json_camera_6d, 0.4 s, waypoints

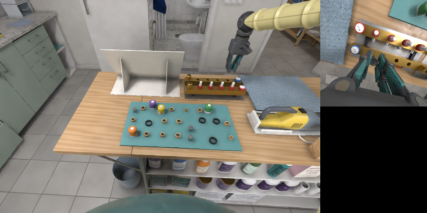R 399 -223 870, 0 70 71, -100 -3 3, 19. Base. Camera 623, 0 -70 -72
{"arm": {"position": [0.399, -0.223, 0.870], "rotation": [-0.043, 0.711, -0.702, -0.999, -0.032, 0.029], "gripper": 0.019}, "base": [0.000, 0.000, 0.000]}

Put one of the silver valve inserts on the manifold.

{"arm": {"position": [0.412, -0.216, 0.888], "rotation": [-0.043, 0.715, -0.698, -0.999, -0.030, 0.032], "gripper": 0.000}, "base": [0.001, 0.000, -0.001]}
